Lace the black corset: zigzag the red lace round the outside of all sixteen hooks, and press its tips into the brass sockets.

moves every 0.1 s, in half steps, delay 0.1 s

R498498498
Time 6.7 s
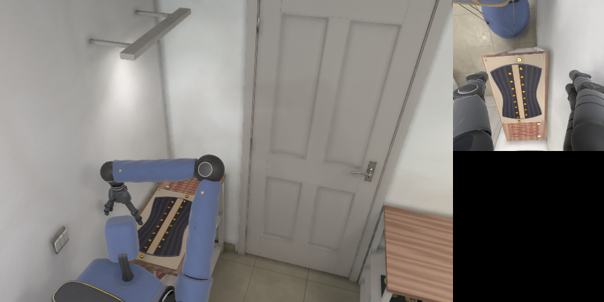C537 R379844577500600500409500541153t500408677i515590678m485590678e484742541

B500498502
B501494506
B503487513
B505481520
B506474526
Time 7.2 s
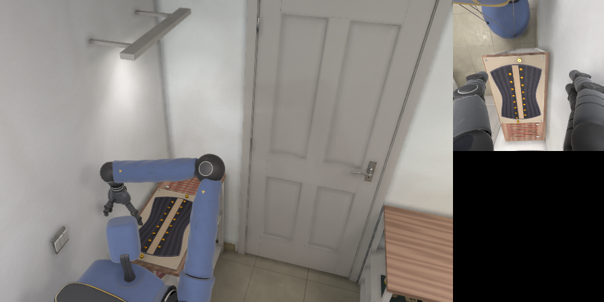C537 R379844576501600500408501538153t500408677i515590678m485590678e485742542

B507468531
B508463538
B510457544
B512452548
B513447553
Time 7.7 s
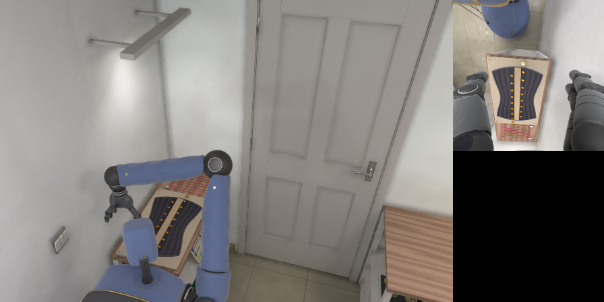C537 R383844568501600500403501525153t500408677i515590678m485590678e492742549

B514443557
B515440561
B517437564
B518434567
B518431570
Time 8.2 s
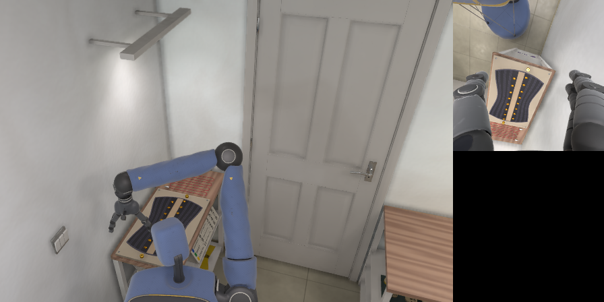C537 R393843558501600500400501503153t500408677i515590678m485590678e502742562

B518430571
B519429572
B519429572
B519430572
B518431571
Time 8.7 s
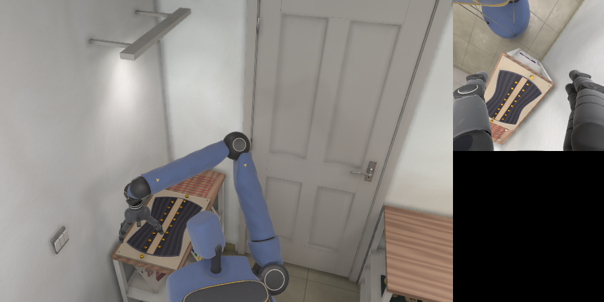C537 R407843548500600500403500476153t500408677i515590678m485590678e511742582

B518432569
B517433567
B517436564
B516439561
B514443558
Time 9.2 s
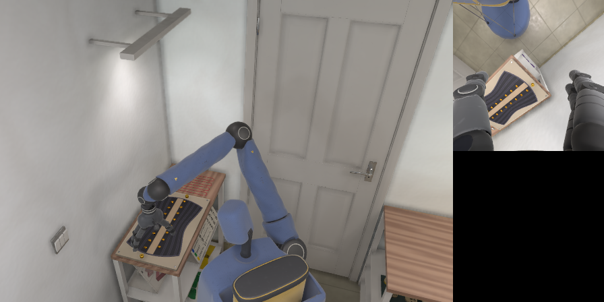C537 R422843543500600500412500452153t500408677i515590678m485590678e514742601

B513448554
B512452549
B511457543
B509462538
B507468532
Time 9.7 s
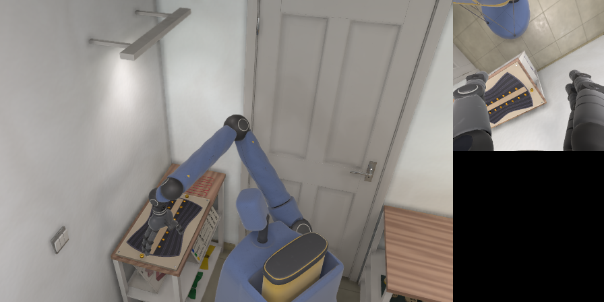C537 R433843541500600500422500437153t500408677i515590678m485590678e512742616

B506474526
B504480520
B503487513
B501493507
hold
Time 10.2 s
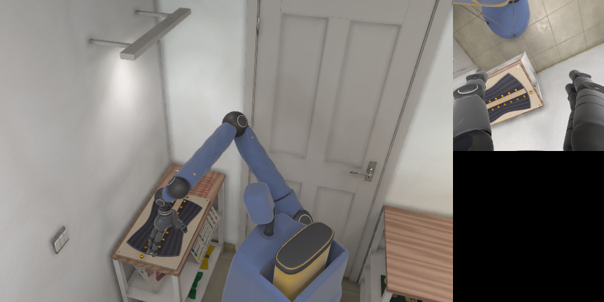C537 R438843541500600500428500431153t500408677i515590678m485590678e511742623

hold
hold
hold
hold
R502506498e498510500
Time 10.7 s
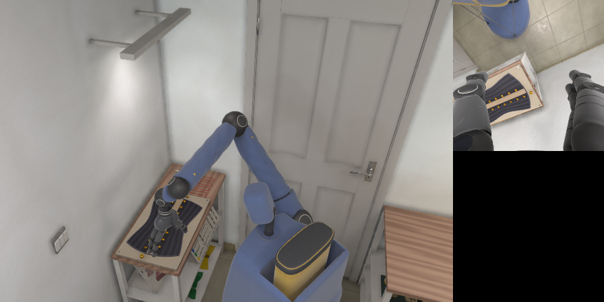C537 R438843541500600500428500431153t500408677i515590678m485590678e511742624

R501520496e498524500
R499534496e500538500
R500544498e498546502
R500554498e493550505
R502548498e495546505
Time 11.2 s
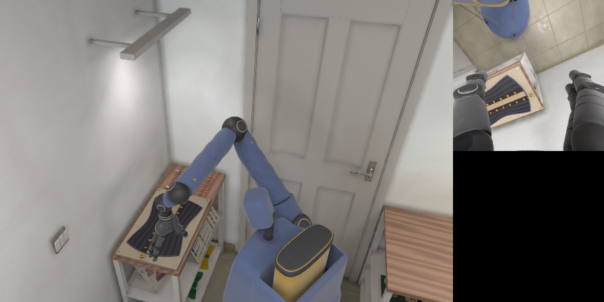C537 R438852541500600500428500431153t500408677i515590678m485590678e511749624

R502540498e498542502
R502536498e500542502
R500542498e498544502
R500540498e498544500
R499540496e498542500
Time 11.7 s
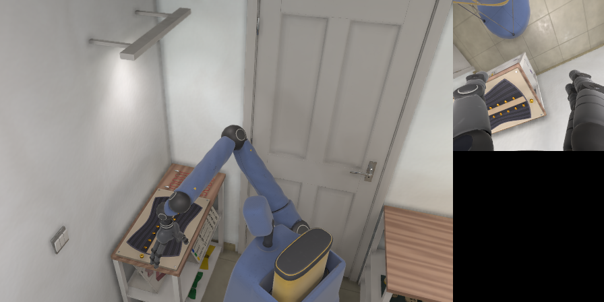C537 R438864541500600500428500431153t500408677i515590678m485590678e510761624

R499538496e500542500
R502538498e500542502
R502536498e500542502
R500528498e504538499
R500516498e506524497
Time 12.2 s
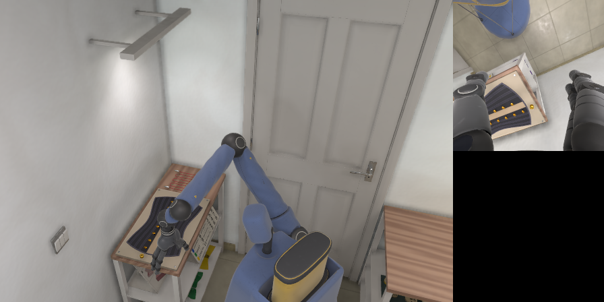C537 R438875541500600500428500431153t500408677i515590678m485590678e510772624

hold
hold
hold
hold
hold
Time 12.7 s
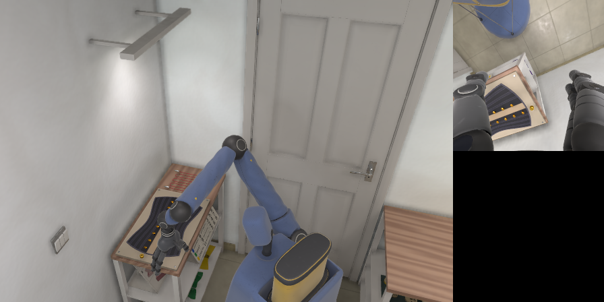C537 R438876541500600500428500431153t500408677i515590678m485590678e511775624

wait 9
R497504533500496500500t500508500i500492500m500492500
R490510570500492500500t500512500i500488500m500488500
R488514597500490500500t500511500i500489500m500489500
R487514603500490500500t500509499i500490499m500490499e534508554
R485514605500490502500t500507499i500489499m500489499
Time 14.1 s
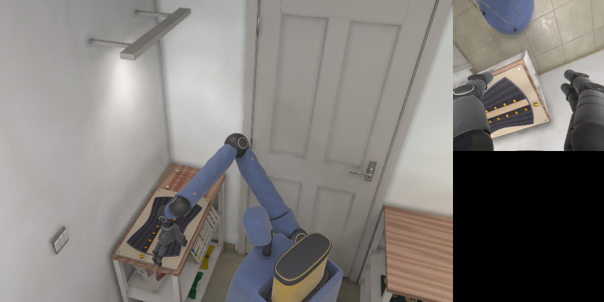C537 R436878554501600500431500427137t500419677i515579679m485579679e514777632

R485512605502490502500t500506500i500489500m500489500
R485514607502490500500t500506500i500488500m500488500
R485514605502492500500t500507500i500488500m500488500e530508538
R485514607502492500500t500508500i500488500m500488500e529506534
R485514605502490502500t500508500i500488500m500488500e527508534
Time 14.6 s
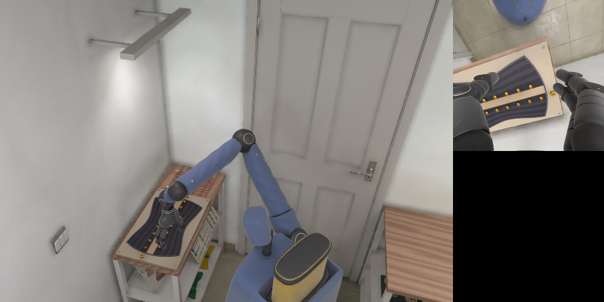C537 R432883583500600499438500421109t500430677i515561678m485561678e524779645

R485514605502490502500t500509500i500488498m500488498
R485514605502490502500t500509500i500488493m500488493
R485514605502490500500t500510500i500488488m500488488
R485514605502490500500t500509500i500487485m500487485e515510522
R485514605502490500500t500509498i500489489m500489489e513508518
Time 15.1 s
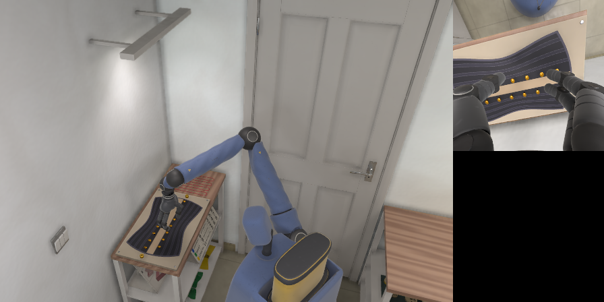C537 R429887613500600499446499416075t500444677i515541671m485541671e530783655

R485512605504492501500t500512490i500490494m500490494e509510519
R485514605504492501500t500512486i500491498m500491498e505514519
R485514605502490502500t500513485i500494499m500494499e503516518
R485514605502490500500t500510491i500495500m500495500e498516514
R485512605502490500500t500508496i500495500m500495500e494516513
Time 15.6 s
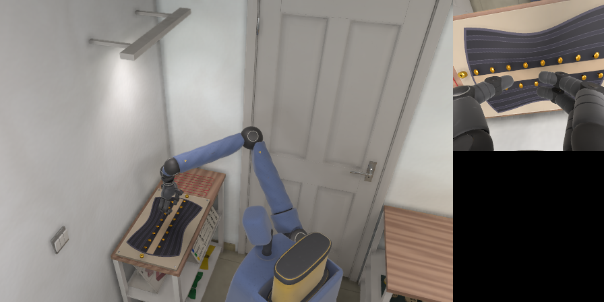C537 R425891642500600499454499411041t500463663i515526660m485526660e533786660

R483512606502490502500t500506499e492516513
R483514606502490502500t500505500e488518512
R485514605502490502500t500507500e481520509
R485512605502490502500t500504499i500498499m500498499
R485512605504490501500t500510495i500492496m500492496
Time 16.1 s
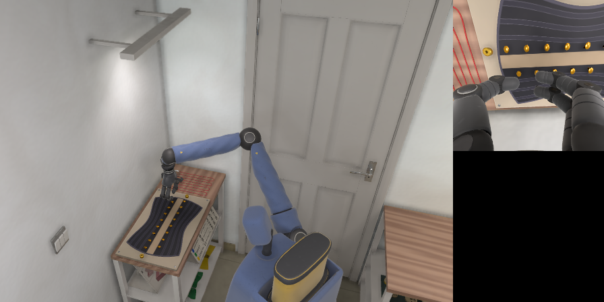C537 R421896672500600499463499407025t500473659i515521660m485521660e531790663

R485512605504492499500t500502499i500498499m500498499
R485514601502492500500t500508497i500494498m500494498
R484512599502490502500t500498503i500504503m500504503e460544516
R486510587502490502500i500504502m500504502e462544516
R488508572502490500500
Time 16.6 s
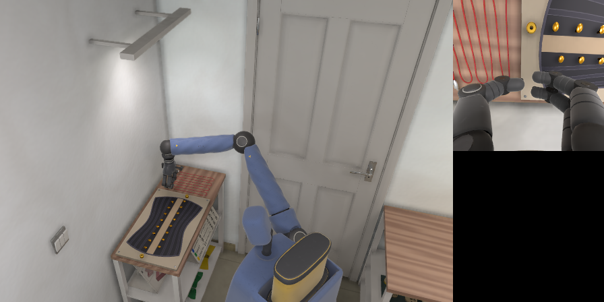C537 R418899701500600499471499404012t500482656i515516658m485516658e524798665

R491506552
R493502533
R498500516
hold
hold
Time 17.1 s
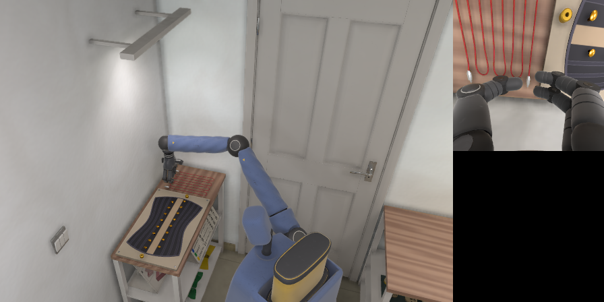C537 R416902715500600499475499403020t500478659i515520660m485520660e517803666

hold
hold
R499496496
R499494494
hold
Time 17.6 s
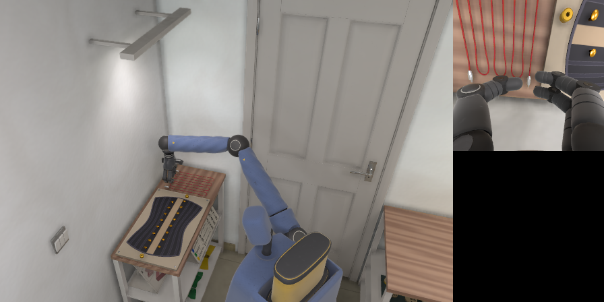C537 R416901715500600499475500403020t500478659i515520660m485520660e517803666

hold
hold
R478530503492502503500
R458560506484502504500
R457580508484502504500
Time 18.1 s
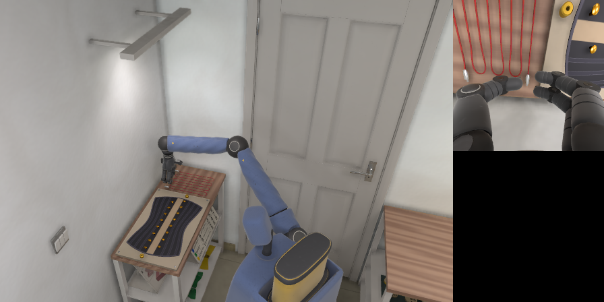C537 R413905715499600496474496403020t500478659i515520660m485520660e516805667

R466574505488502504500
R484550502
R496528501
R505512507502500502500e498524514
R509508517506500499500m500501501e494526511
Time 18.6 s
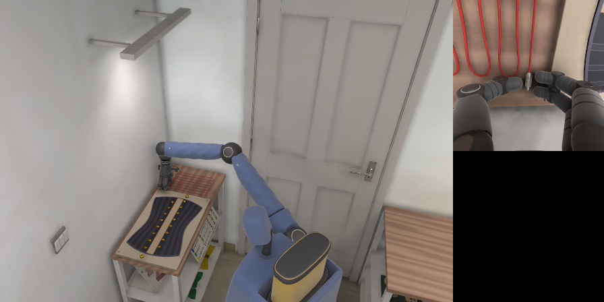C537 R407920717497599488474488404020t500478659i515520660m485520659e509819671

R507508521512500496500
R505508518518500495500
R503510510516500496500
R502510502512500496500
hold
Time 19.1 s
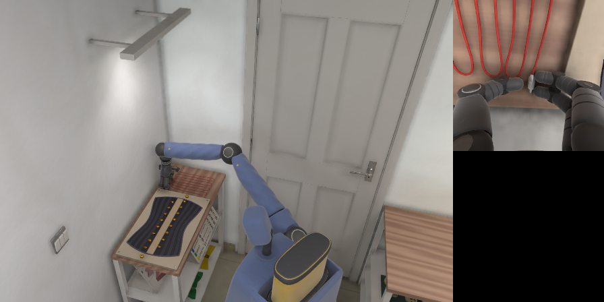C537 R408921721499600498473498404019t500480657i515520660m485520660e509820672

hold
Ri500501501
Rt500503501i500496501m500496501
hold
Rt500504501i500496501m500496501
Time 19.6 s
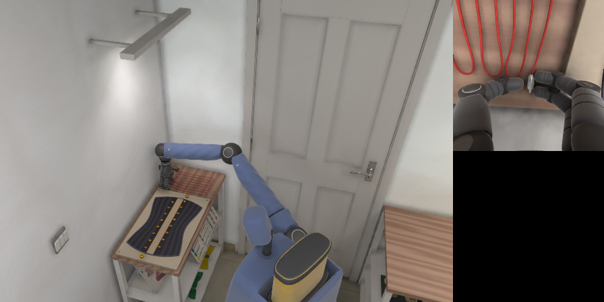C537 R408921721500600499473499404016t500481658i515519660m485518660e508820671

Rt500503501i500496501m500496501
Rt500503501i500496501m500496501
Rt500503500i500495500m500495500
Rt500498500i500500501m500499500
Rt500501499i500498499m500498499
